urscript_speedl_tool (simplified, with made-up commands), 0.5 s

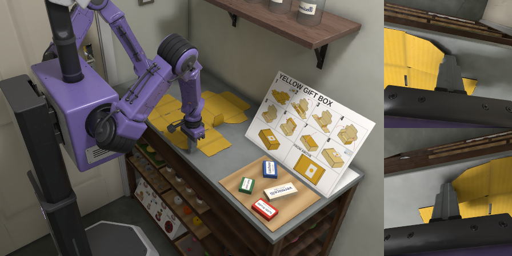R 7 964 1085, 0 100 0, -59 0 80, 0. L -194 963 1358, 0 100 0, -59 0 80, 0. Base. Camera 980, 0 62 78, 100 -1 0

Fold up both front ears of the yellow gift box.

right: speedl(in_tool([-0.001, 0.053, -0.061, -0.20, 0.01, 0.00]), a=5)
right: rq_move(255)
left: speedl(in_tool([0.000, -0.053, -0.062, 0.21, 0.00, 0.00]), a=5)
left: rq_move(255)
set_base([0.000, 0.000, 0.000])
